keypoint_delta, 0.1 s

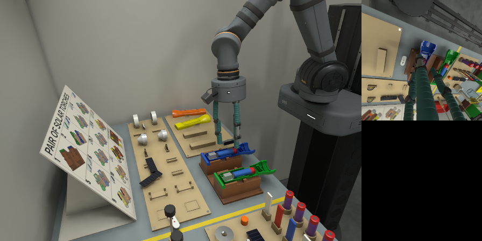R 137 427 639, 5 99 -15, 98 -8 -18, 54. Base. Camera 1324, -3 48 88, 100 6 0

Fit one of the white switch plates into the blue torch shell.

R503507500507500499494500498
